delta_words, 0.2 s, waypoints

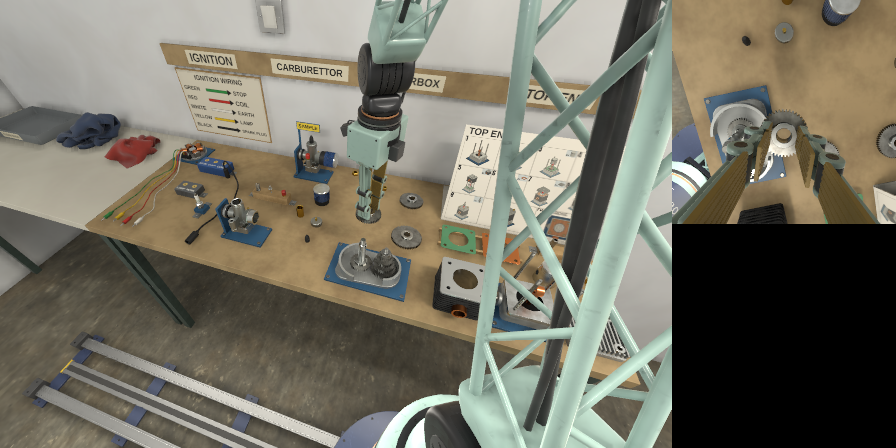R 89 510 571, 0 100 2, 61 -1 79, 35. Base. Camera 669, 0 71 70, 100 0 0

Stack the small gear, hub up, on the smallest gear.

R left 17 up 18 near 76 tipnear 1 close 35 B500500500
